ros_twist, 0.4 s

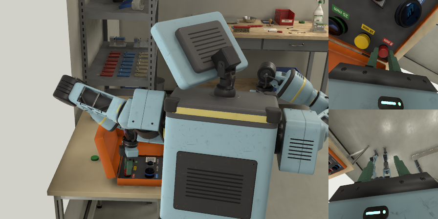R 354 -141 298, 0 0 -100, 1 -100 0, 58. L 228 389 56, -5 8 -100, -88 -48 0, 28. Base. Camera -1269 -52 1052, 89 17 -41, 20 -98 3

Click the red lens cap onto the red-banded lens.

right_twist: {linear: {x: 0.000, y: 0.000, z: 0.000}, angular: {x: 0.00, y: 0.00, z: 0.00}}
right_gripper: {position: 0.058}
left_twist: {linear: {x: 0.000, y: 0.000, z: -0.006}, angular: {x: 0.00, y: 0.00, z: 0.00}}
left_gripper: {position: 0.043}
cmd_vel: {linear: {x: 0.000, y: 0.000}, angular: {z: 0.000}}
